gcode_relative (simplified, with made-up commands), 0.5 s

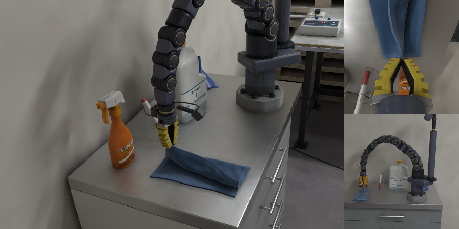R 233 -408 92, 0 -1 -100, 61 -79 1, 0. Camera 1040 -616 638, -84 23 -49, 31 95 -9

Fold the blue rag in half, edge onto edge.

G91 G1 X15.8 Y-46.7 Z-40.6 A0.3 B0.1 C7.5 S0.0
